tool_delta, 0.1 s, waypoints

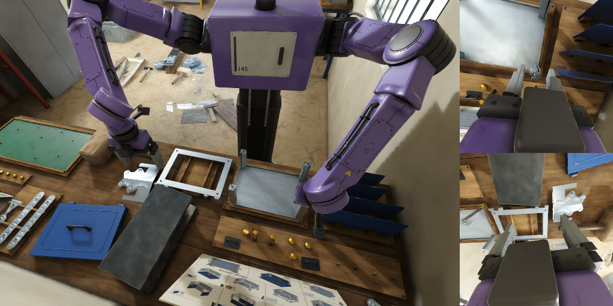R -288 524 391, 0 100 0, -99 0 14, 94. L 212 632 303, 10 93 35, 96 0 -28, 47. Base. Camera 765, -3 78 62, 100 4 0

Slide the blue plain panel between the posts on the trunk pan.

R500500499500499500500 L518515460500500500500 B501500500
